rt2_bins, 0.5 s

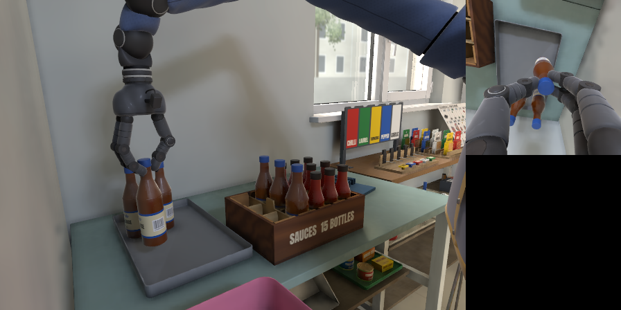R 751 187 245, 1 0 -100, 34 94 1, 13, tips 0 -18 175, 15 17 177, -15 19 177. Base. Camera 261 600 387, 52 -83 -21, -85 -52 -4

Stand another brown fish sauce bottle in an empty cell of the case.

0 65 82 160 129 127 158 255 128 128 128 128 128 128 128 128 128 128 128 128
